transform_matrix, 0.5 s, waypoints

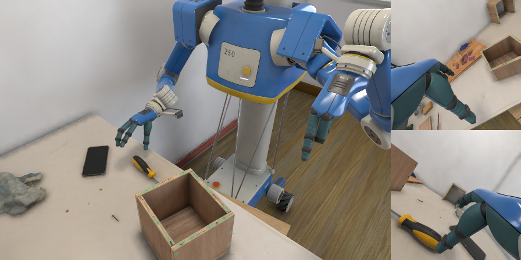R 511 -157 803, 61 13 -78, 79 -10 61, 96, tips 15 -12 123, 23 106 124, 6 106 125. L 492 394 1081, 0 0 -100, -100 0 0, 72, tips 15 12 123, 15 -105 124, 6 -43 74. Base. Camera 1004 483 1443, -64 -49 -59, -61 79 0
right matrix: 0.000 0.789 0.615 0.511 0.987 -0.100 0.128 -0.157 0.162 0.606 -0.778 0.803; gripper: 0.096; thumb: 0.015 -0.012 0.123; index: 0.023 0.106 0.124; middle: 0.006 0.106 0.125
left matrix: 0.001 -1.000 -0.002 0.492 -1.000 -0.001 -0.002 0.394 0.002 0.002 -1.000 1.081; gripper: 0.072; thumb: 0.015 0.012 0.123; index: 0.015 -0.105 0.124; middle: 0.006 -0.043 0.074
base: 0.000 0.000 0.000

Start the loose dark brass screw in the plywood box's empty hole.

right matrix: 0.053 0.821 0.568 0.503 0.975 -0.167 0.150 -0.162 0.218 0.546 -0.809 0.792
left matrix: 0.001 -1.000 -0.003 0.493 -1.000 -0.001 -0.003 0.394 0.003 0.003 -1.000 1.082; index: 0.015 -0.106 0.124
